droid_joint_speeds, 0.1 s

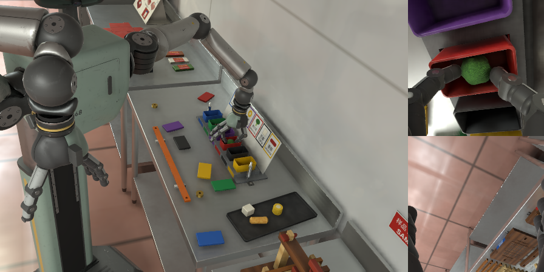R joints -14 147 35 101 -84 55 40, 455 -310 549, 0 0 -100, 0 100 0, 126, tips 0 -75 145, 23 74 147, 0 74 147, -23 74 147. L joints 74 101 -110 91 -58 5 -59, 231 652 60, -6 -5 -100, 75 66 -8, 29, tips 0 24 145, 23 -90 138, 0 -23 147, -23 -91 138. Torso joints 818. Base. Camera 961 -611 1101, -46 67 -58, 77 63 11

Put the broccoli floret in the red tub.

[0.00, 0.00, 0.00, 0.00, 0.00, 0.00, 0.00, 0.00, 0.000, 0.000, 0.000, 0.000, 0.000, 0.000, 0.000, 0.000, 0.000, 0.000, 0.000, 0.000, 0.00, 0.00, 0.00, 0.00, 0.00, 0.00, 0.00, 0.89, 0.000, 0.012, 0.007, 0.000, 0.000, 0.000, 0.000, 0.000, 0.000, 0.000, 0.000, 0.000, 0.000, 0.000, 0.000, 0.00]
